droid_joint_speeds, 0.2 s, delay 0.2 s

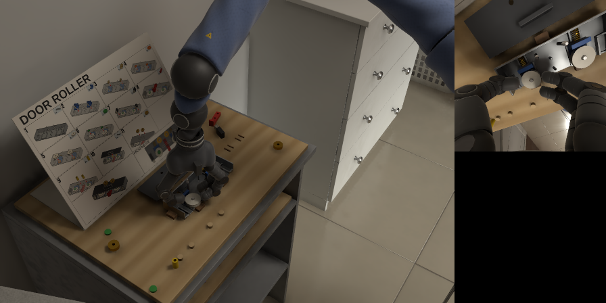R joints -4 113 -20 118 -57 9 -49, 491 -679 42, 2 -1 -100, -97 23 -2, 36, tips 0 -30 158, 15 29 160, -15 28 160. Torso joints 624. Base. Camera 956 56 1023, -44 -57 -69, -79 61 0

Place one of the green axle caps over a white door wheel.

[-0.28, 0.02, 0.44, -0.23, -0.15, 0.18, -0.04, 0.77, 0.000, 0.000, 0.000, 0.000, 0.000, 0.000, 0.000, 0.000, 0.000, -0.001, 0.000, 0.000, 0.00]
